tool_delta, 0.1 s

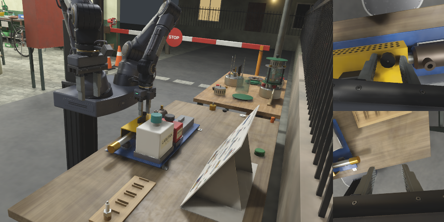R -216 256 792, 0 100 0, -57 0 -82, 48. L -76 477 1256, 0 100 0, 62 0 79, 41. Base. Camera 592, 3 35 94, 100 -7 0

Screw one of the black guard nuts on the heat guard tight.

R500500500 L500500500500500442500 B500500500
